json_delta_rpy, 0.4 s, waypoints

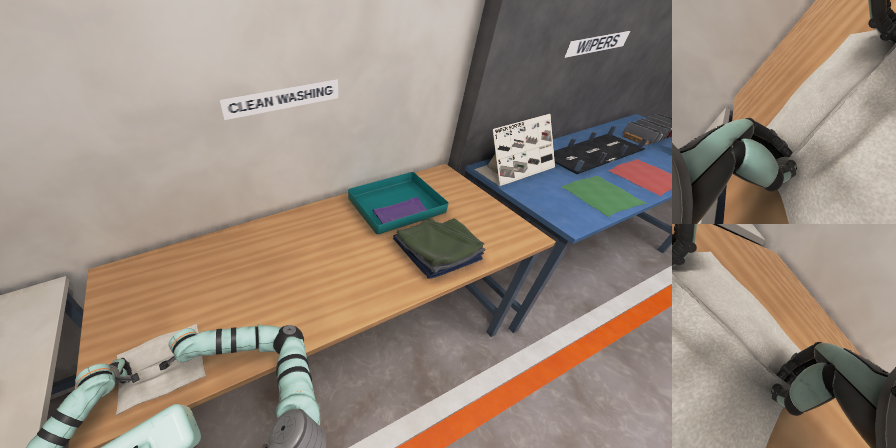R 627 -119 14, 0 0 -100, 98 -18 0, 6, tips 14 36 100, 17 53 103, 3 56 103. L 663 80 13, 0 0 -100, -98 18 0, 6, tips 14 -35 100, 17 -52 103, 3 -56 103. Base. Camera -132 -166 1064, 61 -45 -65, -60 -80 -2

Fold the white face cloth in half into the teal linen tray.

{"right": {"position": {"x": -0.1, "y": 0.0, "z": -0.2}, "grip": 0.33, "thumb": {"thumb_x": -2.3, "thumb_y": -17.8, "thumb_z": 5.4}, "index": {"index_x": 0.9, "index_y": 5.2, "index_z": 2.8}, "middle": {"middle_x": 0.0, "middle_y": 1.8, "middle_z": 2.7}}, "left": {"position": {"x": 0.0, "y": 0.2, "z": -0.4}, "grip": 0.26, "thumb": {"thumb_x": -1.3, "thumb_y": 13.4, "thumb_z": 3.9}, "index": {"index_x": 1.1, "index_y": -4.6, "index_z": 1.6}, "middle": {"middle_x": 0.0, "middle_y": -1.0, "middle_z": 1.0}}, "base": {"forward": 0.0, "left": 0.2, "turn_left": 0.0}}
